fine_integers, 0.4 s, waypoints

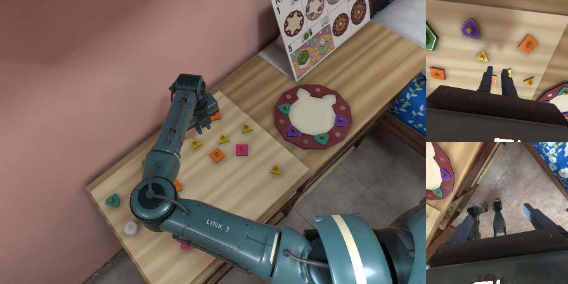R 371 -189 1053, 0 0 -100, 0 -100 0, 110. L 473 448 910, 1 -1 -100, 49 -87 1, 20. Base. Camera 45 357 1668, 44 8 -89, -5 -99 -11
37092,-18944,105265,-31406,5,1,11000,47341,44822,91007,30233,8006,37,1987,0,0,0

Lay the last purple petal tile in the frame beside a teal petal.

37092,-18942,105263,-31410,4,4,11000,49111,54716,89599,30335,7891,89,1987,2,-18,-1
